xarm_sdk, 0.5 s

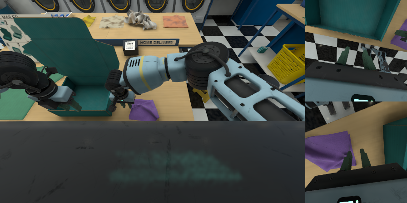R 398 144 46, 0 1 -100, 8 100 1, 25. L 325 341 170, 0 1 -100, -2 -100 -1, 41. Base. Head 0 60. Camera 131 0 560, 50 0 -87, 0 -100 0
right.set_servo_cartesian([398.2, 144.1, 45.8, 179.4, 0.2, 175.5])
right.set_gripper_position(196)
left.set_servo_cartesian([324.9, 341.1, 170.1, -179.6, 0.2, -1.1])
left.set_gripper_position(313)
base.move(0.0, 0.0, 0.0)
head.move(-0.1, 60.1)

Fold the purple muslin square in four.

right.set_servo_cartesian([393.3, 129.5, 63.2, 179.5, 0.2, 175.5])
right.set_gripper_position(242)
left.set_servo_cartesian([324.9, 341.0, 170.1, -179.6, 0.2, -1.1])
base.move(0.0, 0.1, 0.0)
